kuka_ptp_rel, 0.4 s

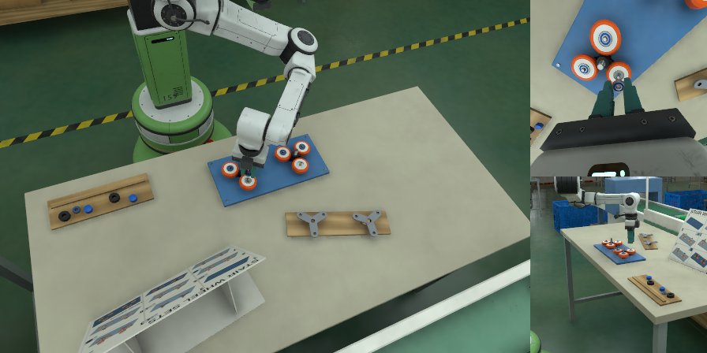R joints -73 71 96 114 -70 -92 -4, 694 84 96, 0 0 -100, 61 79 0, 21. Torso joints 462. Base. Camera 1234 -176 1041, -45 27 -85, 39 92 8

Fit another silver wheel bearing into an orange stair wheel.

PTP_REL {A1 -0.81, A2 -2.05, A3 2.54, A4 -1.11, A5 3.12, A6 2.06, A7 1.10}
GRIP(0.0)
